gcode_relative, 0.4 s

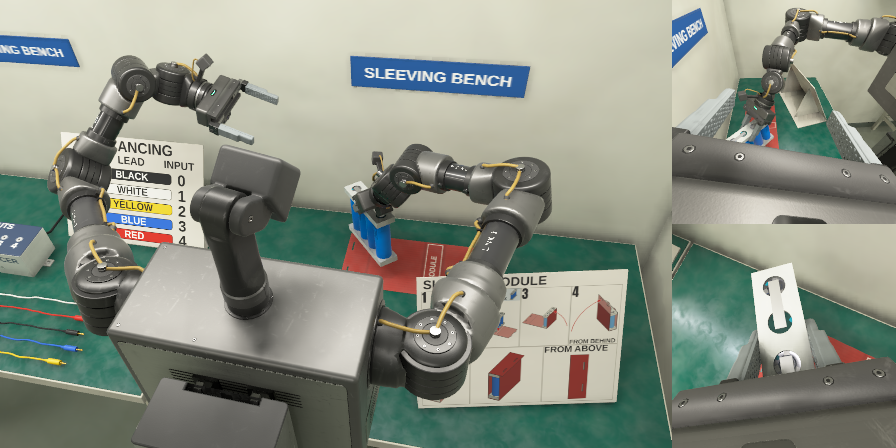R 638 -41 179, 48 40 -78, 64 -77 0, 49. L 537 159 485, -10 -97 -24, -98 14 -16, 110. Base. Camera -385 -274 1185, 67 21 -71, 24 -97 -6

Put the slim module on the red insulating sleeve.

T1 G91 G1 X-8.0 Y-70.7 Z-8.4 A0.5 B-2.3 C-15.6 S38.8
